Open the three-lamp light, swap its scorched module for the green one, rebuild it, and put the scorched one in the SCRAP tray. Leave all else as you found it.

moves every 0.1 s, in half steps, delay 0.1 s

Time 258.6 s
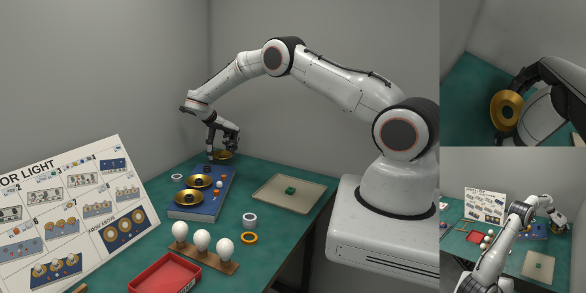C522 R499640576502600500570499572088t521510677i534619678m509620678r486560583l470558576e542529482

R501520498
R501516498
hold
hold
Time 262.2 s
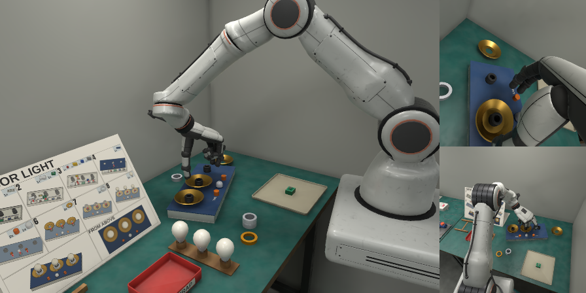C522 R482625512501600503569497572108t521502677i534631678m509631678r486557594l470556584e539501449

R500500496
hold
hold
hold
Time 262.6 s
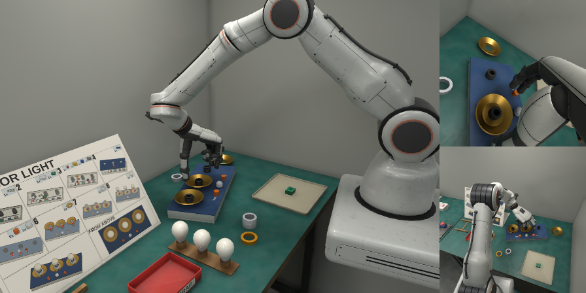C522 R481625510502600502569497572108t521502677i534631678m509631678r486557594l470556584e538501448

hold
R504498502
hold
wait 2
R495510507
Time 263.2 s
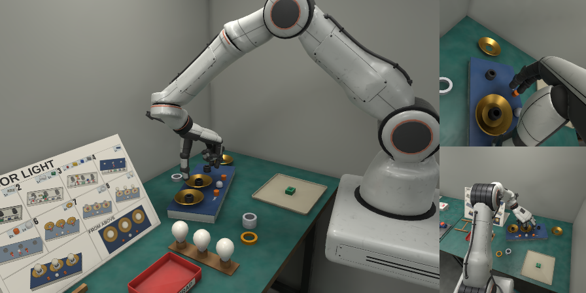C522 R481625510502600502569497572108t521502677i534631678m509631678r486557594l470556584e539501448

R488522512
R488528512
R492528508
R498528504
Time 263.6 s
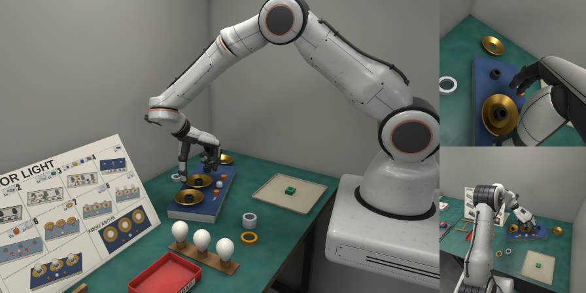C522 R479630512502600502569497572108t521502677i534631678m509631678r486557594l470556584e535506450

R502526501
R503522499
R501516498
hold
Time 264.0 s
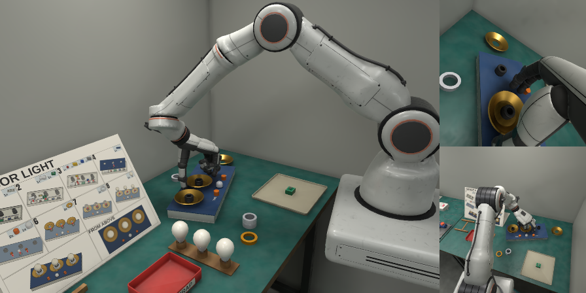C522 R479635512502600502569497572108t521502677i534631678m509631678r486557594l470556584e534509451

R502502501
R502498501t500503500i499497500m500497500
Rt500508500i499491500m500492500
Rt500501500i500499500m500499500
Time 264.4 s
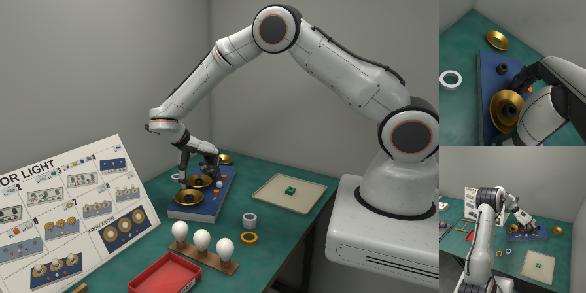C522 R479637512502600502569497572101t521505677i533627678m509628678r486557594l470556584e533509451

Rt500505500i500498500m500498500r500501497l500500499
Rt500502500i500497500m500498500r500500499l500500501
Rt500504500m500495500
Rt500504500i500495500m500495500r500500501
Rt500499500i501500500m500500499r500500501
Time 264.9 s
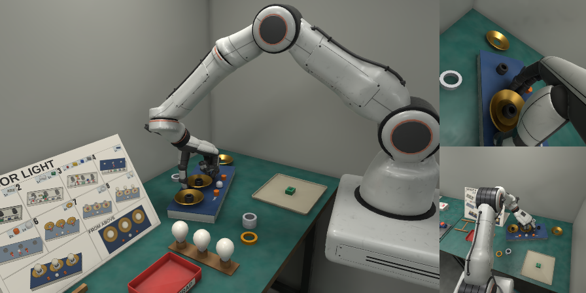C522 R479637512502600502569497572093t521509677i533623678m509624678r486557593l470556584e533509451

Rt500503500i500498500m500499500r500500499l501500499
Rt500505500m500498500r500500496l501500496
Rt500506500i500497500m500497500
Rt500506500i500496500m500497500r500500496l501500496
Rr500500496l501501496
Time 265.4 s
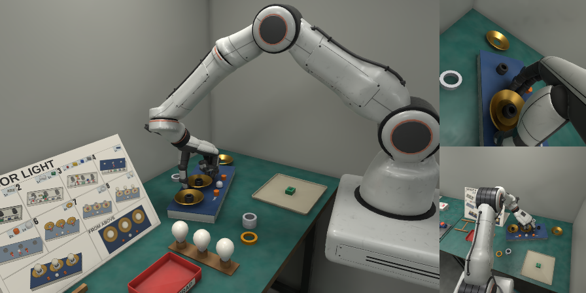C522 R479637512502600502569497572090t521511677i534621678m509623678r486557590l470556581e533509451

Rm500496500r500500496
Rr500501496l500501497
Rl500501497
R503488499
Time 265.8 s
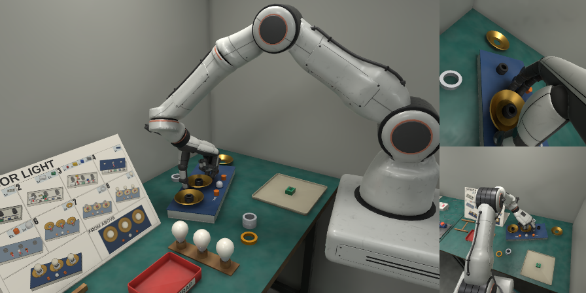C522 R479637512502600502569497572089t521511677i534620678m509622678r486557585l470557577e533509451

R503478499t500506500r499502498
R502466501
R496460498500496500500
R472456490500476500500
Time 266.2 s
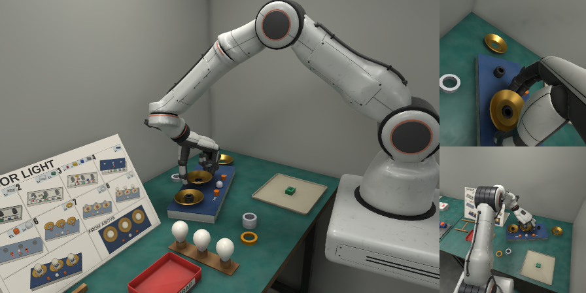C522 R478631512502600502569497572089t521511677i534620678m509622678r486559583l470558575e535507450

R446458480500456500500
R429472473500442500500
R425488473500436500500
R426500474500434500500
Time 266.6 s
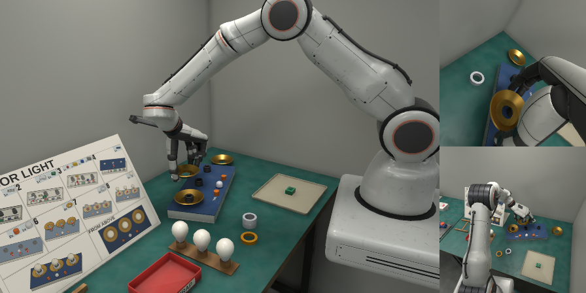C522 R466624508502600502539497592089t521511677i534620678m509622678r486559583l470558575e537502445

R428504475499432502500
R429510473500432504500
R431520474500436504500
R444536479499444502500
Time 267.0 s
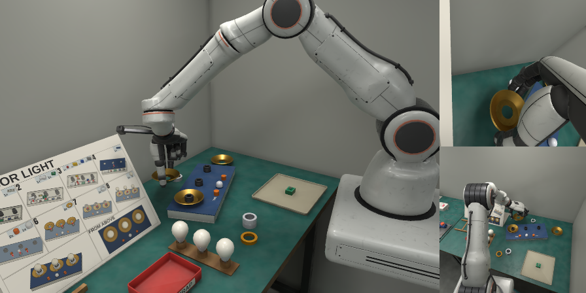C522 R449627502501600503489497599089t521511677i534620678m509622678r486559583l470558575e537501442

R460546488499452502500
R479544493500466504500
R494534498500480504500
R500518500498490504500
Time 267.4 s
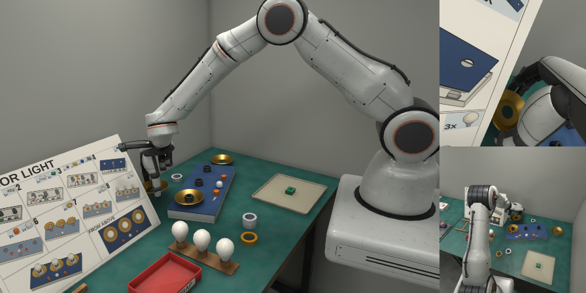C522 R441636499501600503458497591089t521511677i534620678m509622678r486559583l470558575e534504444

hold
hold
hold
R500508500
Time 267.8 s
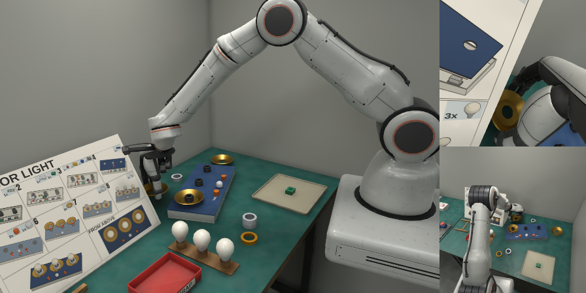C522 R441638499499600502456498590089t521511677i534620678m509622678r486559583l470558575e534505445

R498520499503500499500
R501526498
R501524498500500500500
R502522501
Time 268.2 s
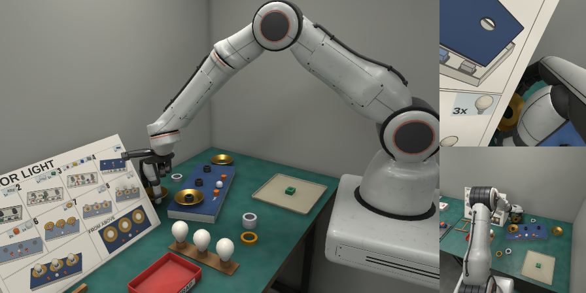C522 R441642499500600503456497590089t521511677i534620678m509622678r486559583l470558575e532507445

R502516501
R502506501
hold
hold
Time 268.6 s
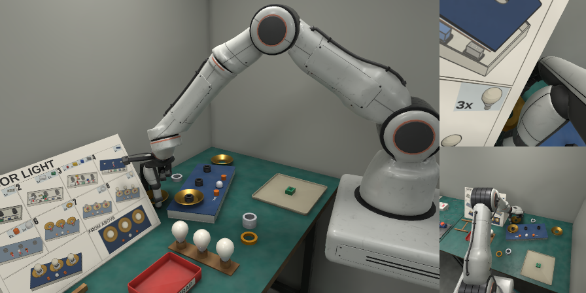C522 R441645499500600502456498590089t521511677i534620678m509622678r486559583l470558575e531509445

Rt501503500i500499500m500499500
R503498499t499500500i500501500m500499500l500500501
Rt500499500m500501500l500500501
Rt500498500i500502500m500502500l501500500
R502498501t500497500i500502500m500503500l501500499
Rt500496500i500503500m500503500
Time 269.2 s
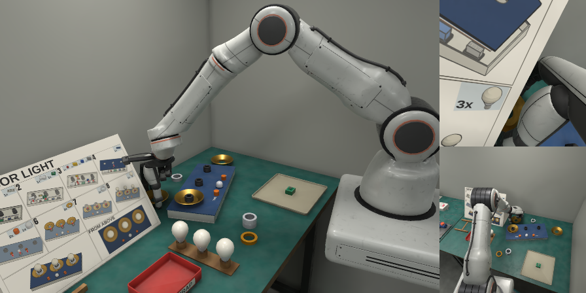C522 R441645499500600503456498590092t521510677i534622678m509624678r486559583l469558575e531509445

Rt500491500i500509500m500507500r500499503l500499502
Rt500491500r500500505
Rt500495500r500499506l501497505
R503494499t501500500r500500505l502497505
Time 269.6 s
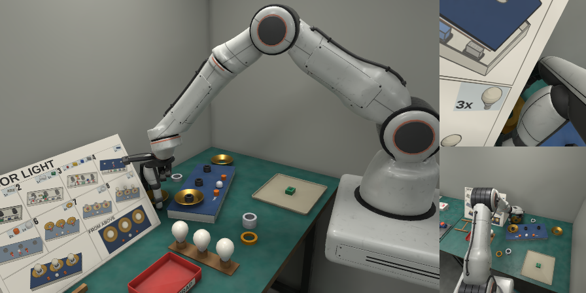C522 R441645499500600503456498590109t521500677i534631678m509630678r486558586l469557577e531509445

R503478499l501498504
R504460500r500500503l501500503
R510442498t500501500r500500503
R518434494l500501502
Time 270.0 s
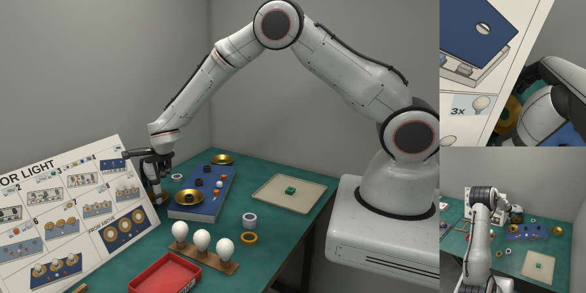C522 R441639499500600503456497590109t522501677i534631678m509631678r486558591l470554583e533507445

R538434486r500499502
R562446476
R577464471
R584482470498500499500
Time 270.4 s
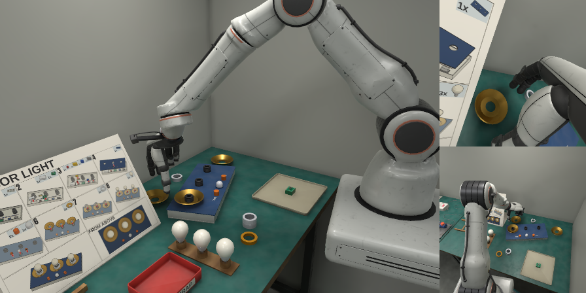C522 R451626495499600503456497590108t522502677i534631678m509631678r486557594l470555584e542495441

R582494469
R577500471498500499500
R564502477
R553502481
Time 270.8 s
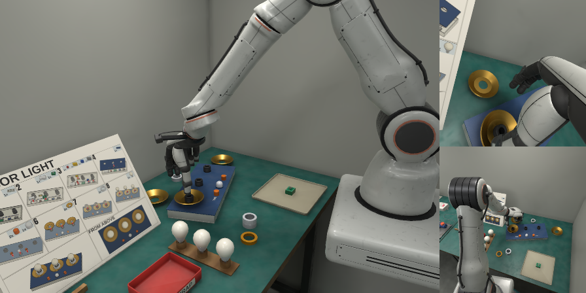C522 R468625489498600503456497590108t522502677i534631678m509631678r486557594l470555584e553486437

R540500486
R531500489
R518500494
hold
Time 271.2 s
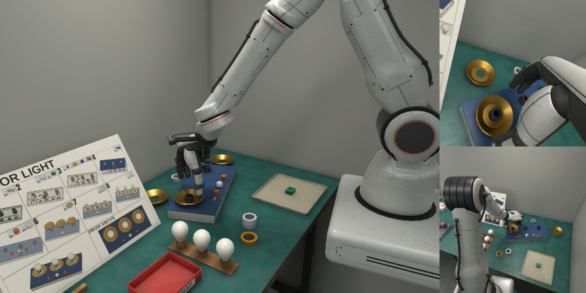C522 R476625485499600503456497590108t522502677i534631678m509631678r486557594l470555584e558482436

hold
R493508497
R486520492
R486528492
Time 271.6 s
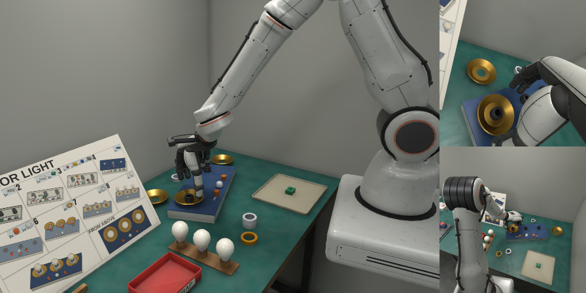C522 R474627485499600502456498590108t522502677i534631678m509631678r486557594l470555584e558483436

R492530494
R497528497
R498524499
R500520500
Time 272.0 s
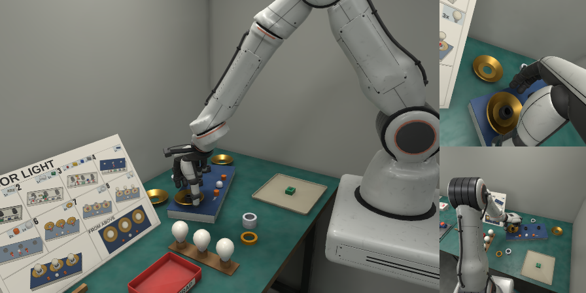C522 R472634484500600502456498590108t522502677i534631678m509631678r486557594l470555584e552486437

R502516501
R504508500
hold
hold
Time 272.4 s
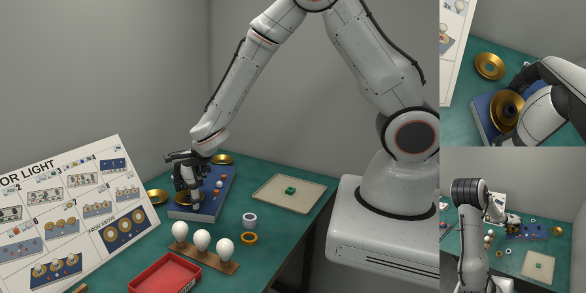C522 R472637484500600502456498590108t522502677i534631678m509631678r486557594l470555584e549488437

Rt500503500i500497500m500498500
Rt500509500i500491500m500492500
Rt500501500i500499500m500499500
Rt500505500i499498500m500497499r500500498l501501499
Rt500502500i500497500m500498500r499500500l501500500
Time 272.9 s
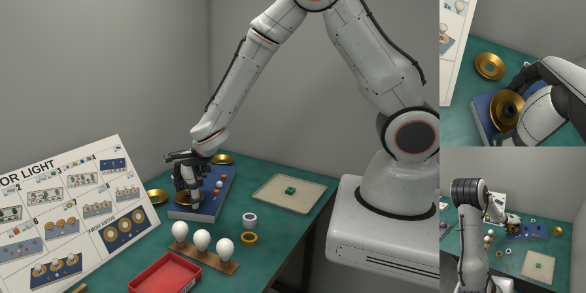C522 R472637484500600502456498590099t522506677i534627678m509627678r486557594l470555584e549488437

Rt500504500i500495500m500495500r500500501l500500501
Rt500505500i500495500m500495500r500500501
Rt500501500i500499500m500499500
Rt500505500i500498500m500498500r500500497l501500498
Rt500505500r500500496l501501496
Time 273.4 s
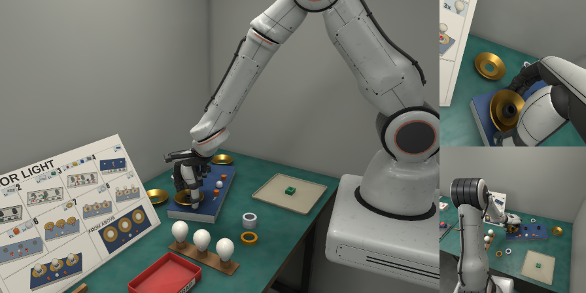C522 R472637484500600502456498590091t522510677i534622678m509623678r486557594l469555585e549488437

Rt500506500i500497500m500497500r500500496
Rt500506500m500497500r500500496l501501496
Ri500497500r500500496l501501497
Rr500501496l500501497
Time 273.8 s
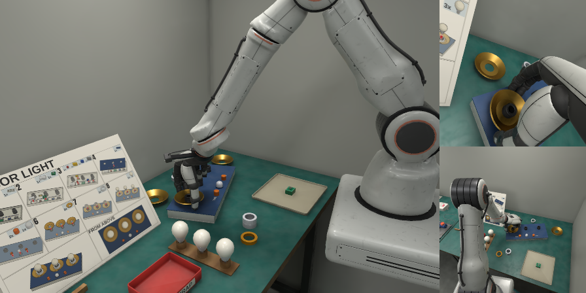C522 R472637484500600502456498590089t522511677i534621678m509622678r486557589l470557580e549488437

Rm500497499r500501496l500501497
R502496501l500501497
R502488501t500506500r500501497
R502478501
